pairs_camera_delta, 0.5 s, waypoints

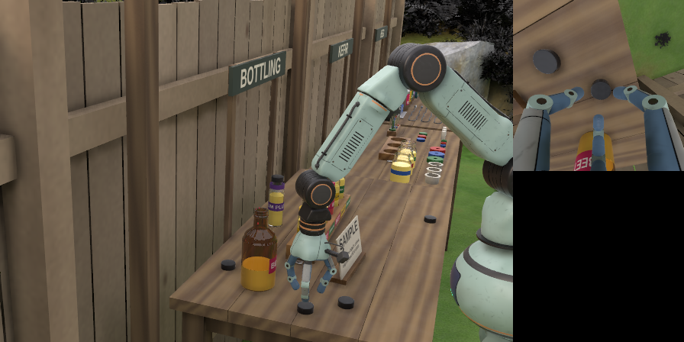R 121 279 1441, -4 95 30, -95 5 -30, 51, tips 0 -33 147, 29 17 147, -29 17 147. Base. Camera 743, 4 -95 -30

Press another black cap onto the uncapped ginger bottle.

position x=+0 y=+2 z=-2 rotation rx=-0.2 ry=-0.1 rz=+0.1 grip=-1 thumb thumb_x=+0 thumb_y=+1 thumb_z=+0 index index_x=+0 index_y=+0 index_z=+0 middle middle_x=+0 middle_y=+0 middle_z=+0 | base forward=+0 left=+0 turn_left=+0.0
